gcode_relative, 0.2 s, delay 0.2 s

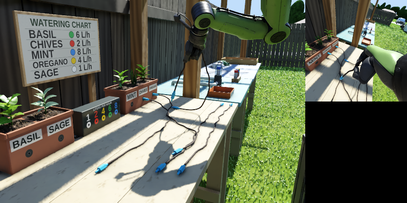R 314 -397 263, 35 -7 -94, -12 -99 3, 0, tips 17 39 106, 19 54 107, 6 45 63, -10 43 56. Base. Camera 156 574 370, 28 -92 -26, -96 -29 0

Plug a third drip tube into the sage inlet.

G91 G1 X0.0 Y0.0 Z0.0 A0.0 B0.0 C0.0 S0.4
M100 (base) 0.2 0.0 0.0
